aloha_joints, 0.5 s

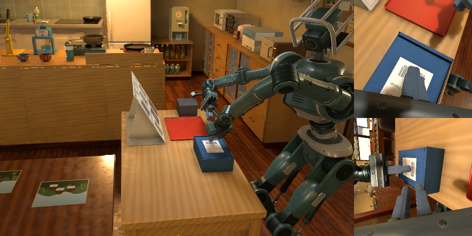R joints 43 60 -51 104 -61 52 8, 459 -147 219, 15 87 -47, 26 -50 -83, 12. L joints 114 14 -141 98 -28 13 -47, 483 -11 168, 15 -57 -81, -97 -24 0, 0. Torso joints 355. Base. Camera 864 1282 847, -15 -90 -40, -99 16 3
[1.992, 0.252, -2.466, 1.707, -0.497, 0.234, -0.824, 0.00, 0.757, 1.047, -0.896, 1.820, -1.056, 0.900, 0.139, 0.11, 0.355, 0.000, 0.000, 0.000]

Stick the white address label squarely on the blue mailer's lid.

[1.956, 0.241, -2.468, 1.685, -0.504, 0.219, -0.828, 0.00, 0.757, 1.044, -0.896, 1.815, -1.056, 0.901, 0.137, 0.11, 0.355, 0.000, 0.000, 0.000]
